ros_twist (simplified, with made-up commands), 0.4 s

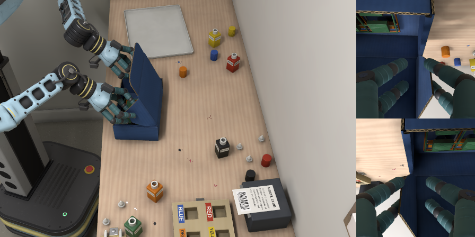R 468 -29 947, 73 21 -65, -27 96 1, 28, tips 18 -22 131, 19 22 131, -19 22 131, -19 -22 131. L 415 153 947, 72 21 -66, -29 96 -1, 21, tips 19 18 131, 19 -19 131, -19 -18 131, -19 24 131. Base. Camera 869 -771 1903, -20 61 -77, 95 31 0

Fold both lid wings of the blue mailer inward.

right_twist: {linear: {x: -0.004, y: 0.013, z: 0.001}, angular: {x: 0.00, y: 0.00, z: 0.00}}
right_gripper: {position: 0.028}
right_thumb: {thumb_x: 0.000, thumb_y: 0.000, thumb_z: 0.000}
right_index: {index_x: 0.000, index_y: 0.000, index_z: 0.000}
right_middle: {middle_x: 0.000, middle_y: 0.000, middle_z: 0.000}
right_ring: {ring_x: 0.000, ring_y: 0.000, ring_z: 0.000}
left_twist: {linear: {x: 0.000, y: 0.000, z: 0.000}, angular: {x: 0.00, y: 0.00, z: 0.00}}
left_gripper: {position: 0.009}
left_thumb: {thumb_x: 0.000, thumb_y: -0.012, thumb_z: 0.001}
left_index: {index_x: 0.000, index_y: 0.012, index_z: 0.001}
left_middle: {middle_x: 0.000, middle_y: 0.012, middle_z: 0.001}
left_ring: {ring_x: 0.000, ring_y: 0.003, ring_z: 0.003}
cmd_vel: {linear: {x: 0.000, y: 0.000}, angular: {z: 0.000}}
